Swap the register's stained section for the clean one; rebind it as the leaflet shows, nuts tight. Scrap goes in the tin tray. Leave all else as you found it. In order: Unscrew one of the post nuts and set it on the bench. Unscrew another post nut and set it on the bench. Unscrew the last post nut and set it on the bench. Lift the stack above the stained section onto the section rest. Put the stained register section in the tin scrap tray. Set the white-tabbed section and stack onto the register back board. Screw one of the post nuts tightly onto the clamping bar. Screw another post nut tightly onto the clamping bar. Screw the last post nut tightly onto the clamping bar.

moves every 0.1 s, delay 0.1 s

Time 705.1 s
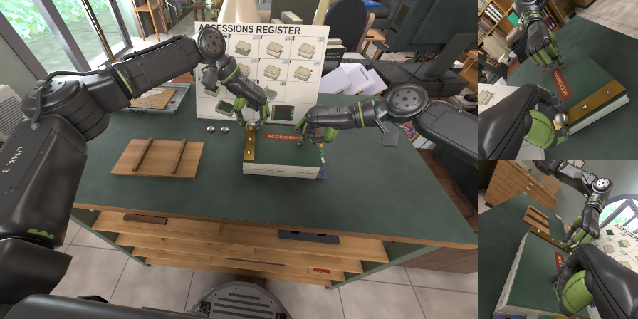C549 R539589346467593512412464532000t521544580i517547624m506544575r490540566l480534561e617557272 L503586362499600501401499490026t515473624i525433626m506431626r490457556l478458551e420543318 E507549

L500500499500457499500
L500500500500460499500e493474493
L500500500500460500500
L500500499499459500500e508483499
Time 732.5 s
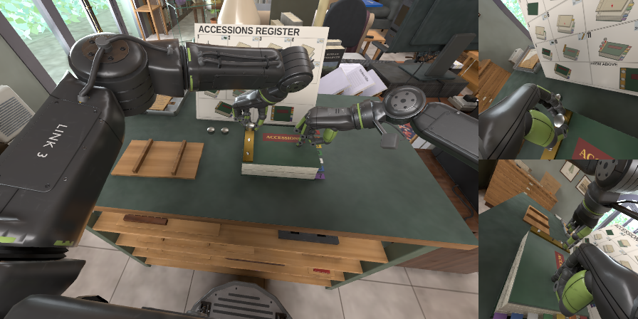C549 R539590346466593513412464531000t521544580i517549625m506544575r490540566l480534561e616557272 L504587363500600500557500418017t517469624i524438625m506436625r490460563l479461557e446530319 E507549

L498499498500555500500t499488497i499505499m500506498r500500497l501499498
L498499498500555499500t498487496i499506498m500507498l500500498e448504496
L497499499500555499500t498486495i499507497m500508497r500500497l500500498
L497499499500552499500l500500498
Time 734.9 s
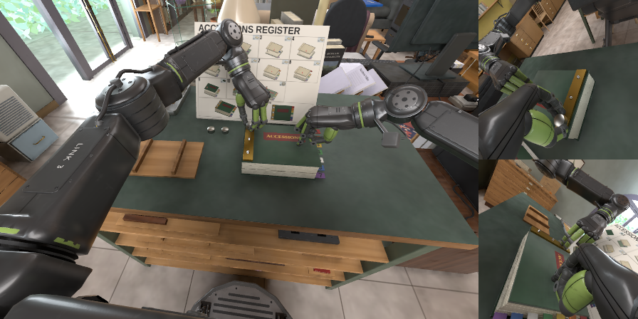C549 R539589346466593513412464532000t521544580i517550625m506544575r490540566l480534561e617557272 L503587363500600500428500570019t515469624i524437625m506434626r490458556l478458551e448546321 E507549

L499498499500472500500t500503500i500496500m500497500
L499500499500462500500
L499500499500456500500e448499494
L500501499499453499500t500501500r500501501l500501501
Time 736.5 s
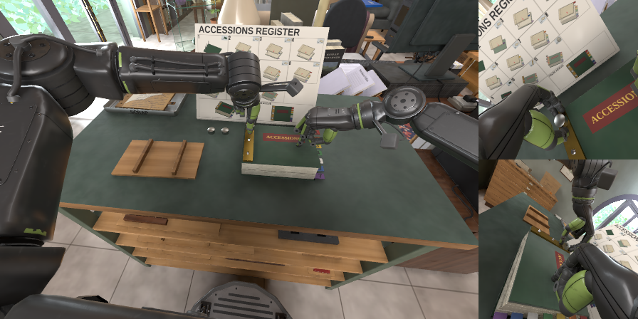C549 R539590346466593513412464531000t521544580i517550625m506544575r490540566l480534561e616557272 L504587363500600500490500400027t515474624i524433625m507432625r490460563l478461557e427530318 E507549

hold
hold
Lt500498500i500502500m500502500r500500503l501500503
L500500499500501500500t500496500i500504500m500504500
hold
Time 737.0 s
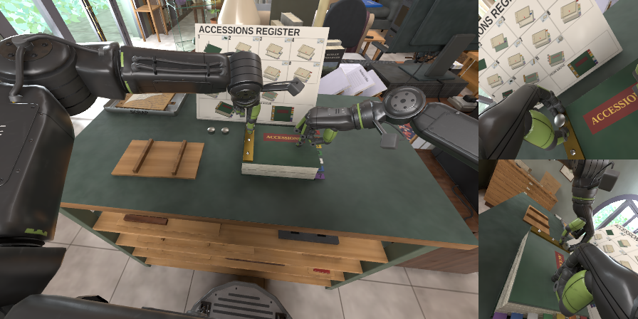C549 R539590346467593513412464531000t521544580i517550625m506544575r490540566l480534561e617557272 L504587363500600500491500400024t515473624i524434625m507434625r490460566l479461559e427530318 E507549

L499500500500502500500t500496500i500504500m500504500
L499500500500508500500t500496500i500504500m500499500
L499500500500516500500t500499500i500504500
L498501499500529500500t500499500i499500500m500501500
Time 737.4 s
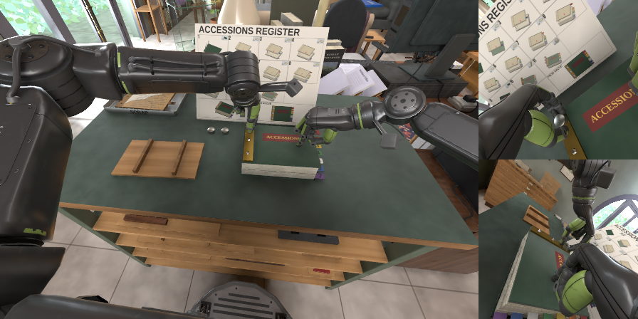C549 R539590346466593513412464531000t521544580i517550625m506544575r490540566l480534561e617557272 L504587363500600500478500402020t515471625i524438626m507434625r490460566l479461560e425531318 E507549

L498501499500542500500t500494498i499502499m499504499r500500498l500500499e473511495
L497500500500545500500t500490497i499504498m499506498r500500497l500500497
L498500500500543499500t499490497i499505498m500506498l501500497
L498499500500542499500r500500497l501500497
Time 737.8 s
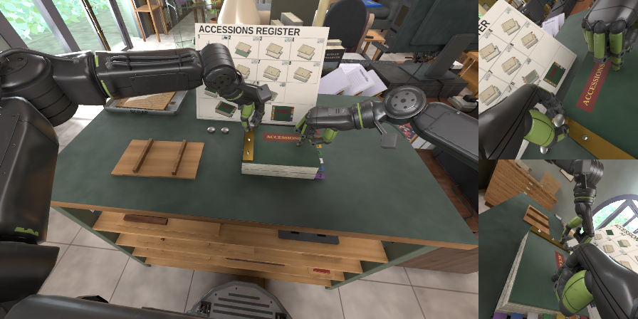C549 R539590346467593513412464531000t521544580i517550625m506544575r490540566l480534561e617557272 L504587363499600500431499428017t518469624i524438625m506435625r490460564l479461558e417535316 E507549

L498499501500542499500t496492498r500500497l501500497
L498498502500540499500e508531505
L499498501501526499500t495492498r499500497l500500498
L499498500500510499500
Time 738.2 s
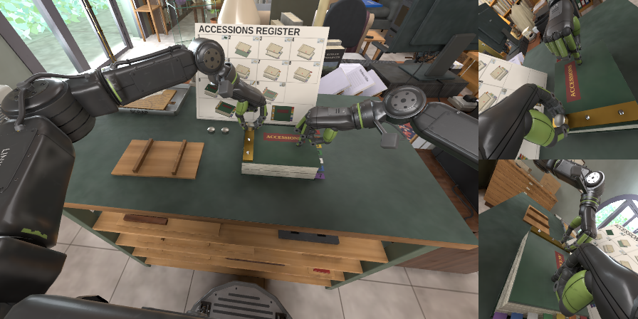C549 R539590346466593513412464531000t521544580i517550625m506544575r490540566l480534561e617557272 L504588363500600500402500479017t517469624i523438625m506437625r490460561l479461554e418547318 E507549

L499498500t496491497i500505499r500500497l500499498
hold
Lt496489496i499506498m500505498r500499498
Lt498480493i498510497m499509497l500499499
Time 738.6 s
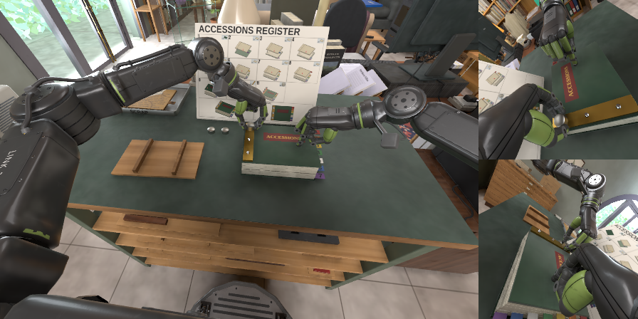C549 R539590346467593513412464531000t521544580i517550625m506544575r490540566l480534561e617557272 L504588363500600500402500481017t516469624i524438625m507436625r490460558l479460552e418547318 E507549

Lt498475490i498512496m499512495r499499499
Lr500499499
L499498501500501500500t499475490i498512496m500512495r500499499l500499499
L499498501501503500500r500499499
L499498501501506500500t498475490r500499499
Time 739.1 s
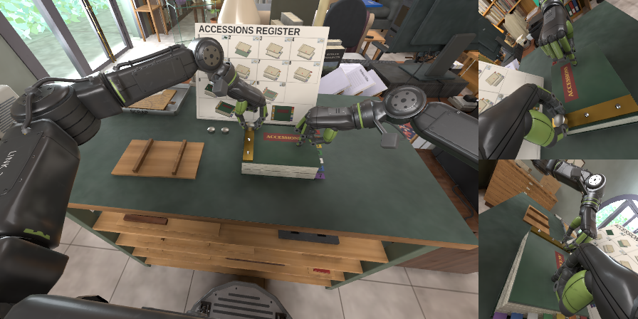C549 R539590346467593513412464532000t521544580i517550625m506544575r490540566l480534561e617557272 L504588363500600500401500483015t516468624i524439625m506437625r490458556l478458551e419548318 E507549

L499498501500510500500
L499498501500515500500
L499498501500520500500
L499498501500525500500
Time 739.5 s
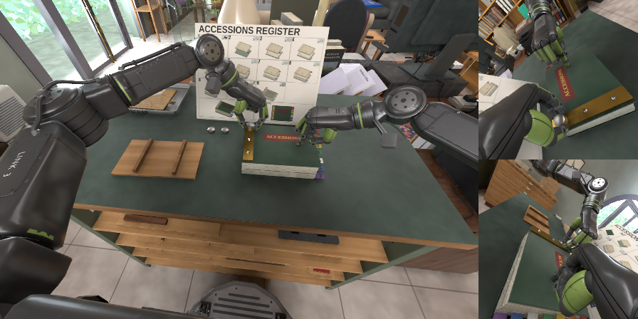C549 R539590346467593513412464532000t521544580i517550625m506544575r490540566l480534561e617557272 L504588363500600500400500504015t516468624i524439625m506437625r490458556l478458551e423550320 E507549

L499498501500528500500
L499498501501528500500
L499498501501529500500t497475490i498515494r499499500
L498498501500529501500
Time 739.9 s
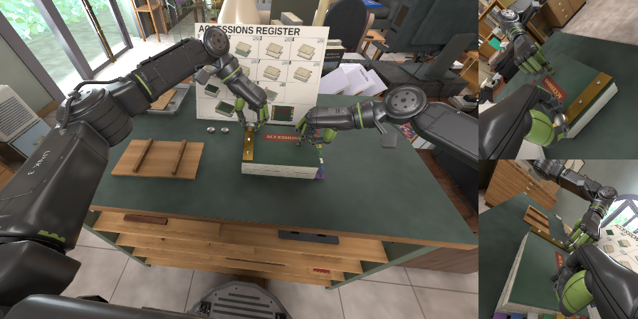C549 R539590346466593513412464531000t521544580i517550625m506544575r490540566l480534561e617557272 L504588363501600500410501543017t518468624i522435626m506437625r490458556l478458551e435551321 E507549

L498498501500529501500t494476490i499519493
L498498500501528501500
L497498499501519501500t491476490i500519494m499510496
Lm500507498
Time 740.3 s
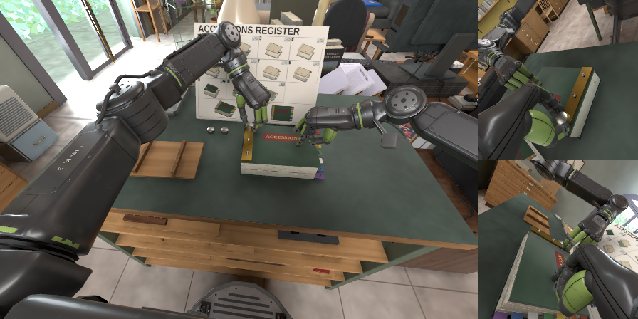C549 R538590345466593512412464531000t521544580i517551625m506544575r490540566l480534561e616557272 L504588364502600500430501572010t510463622i523433626m506444622r490457556l478458551e451547321 E507549

Lt508478492i498520494m500506498
Lt511487495
L494499499t510488496i498517495m499507497
L495495499t509495498i499512496m499503498r500501501l500501501
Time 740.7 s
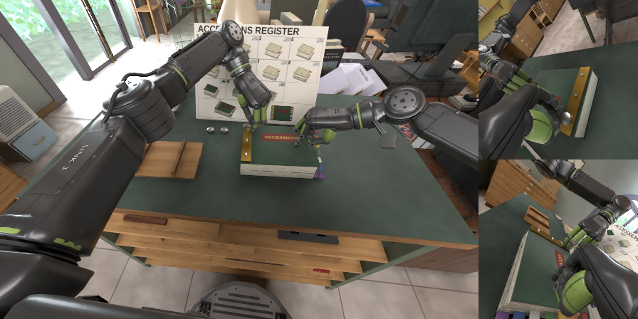C549 R538590346466593512412464531000t521544580i516553626m506544575r490540566l480534561e616557272 L504587363501600501432500573000t508454619i524438626m506444623r490457556l478458551e452547321 E507549

L494489500t508510503i500501498m500494501r500502504l501502505
L494486500t506522505i500492499m500487502r500501506l500501505
L496486500t505523505i500488501m500487503r500501505l501501507
L500491499t501515502i500491501r500500502
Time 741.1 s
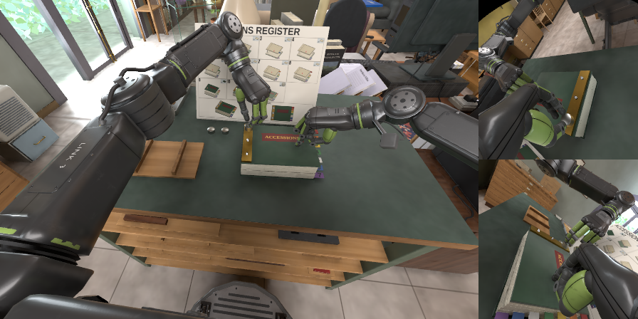C549 R539590346467593513412464531000t521544580i517551625m506544575r490540566l480534561e617557272 L503582364500600500432500573025t515472624i524432625m506432625r490459562l478460557e454544320 E507549

Lr500500502l501501503
L500499499r500500502
hold
L499499499500499500500r500500502
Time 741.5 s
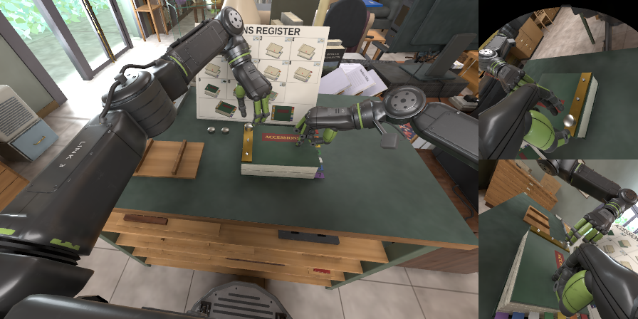C549 R539590346466593512412464531000t521544580i517551626m506544575r490540566l480534561e617557272 L503581363500600500432500573033t516477624i524429625m506430626r490459564l479461560e454544320 E507549

L499499499500490500500e479501504
L500499499500478500500r500501501
L500499497499468500500r500501501
L501498496499463499500
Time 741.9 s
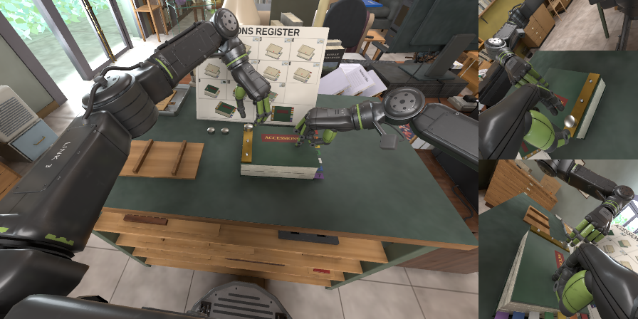C549 R539591346466593512412464531000t521544580i517552626m506544575r490540566l480534561e617557272 L504582363499600500414499551033t516478624i524429625m506430626r490460566l479461560e440546322 E507549

L502498497500465499500
L502498498500473499500e469498495
L501499498500484499500
hold
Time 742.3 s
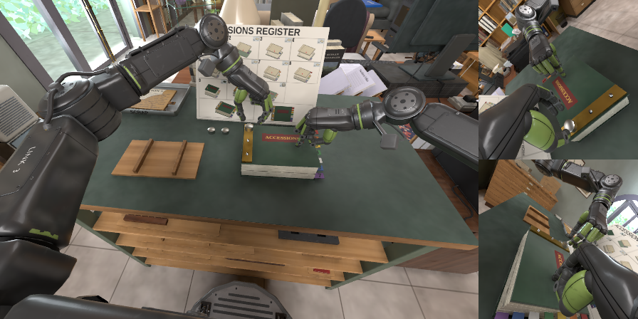C549 R539590346466593513412464531000t521544580i517552626m506544575r490540566l480534561e617557272 L505581362500600500401500513033t516478624i524429625m506430626r490460566l479461560e427546320 E507549

L500500500500499500500
hold
L500499500500502500500
L498500500500514500500
